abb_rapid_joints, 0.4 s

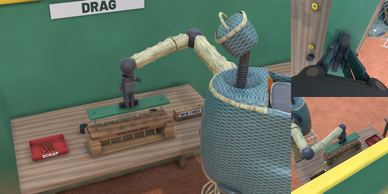R joints 104 58 76 118 -84 -85 20, 645 -255 1019, -1 0 -100, -62 78 1, 18. Torso joints 674. Camera 27 1431 2116, 25 -82 -51, -96 -29 0
MoveAbsJ [104.4,58.3,76.0,118.2,-83.8,-85.1,20.3], vmax, fine, tool0;
g_MoveTo 17.8;
Set_torso [673.7];

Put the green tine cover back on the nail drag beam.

MoveAbsJ [103.1,58.2,74.9,118.3,-85.2,-83.3,20.6], vmax, fine, tool0;
g_MoveTo 0.0;
Set_torso [674.6];
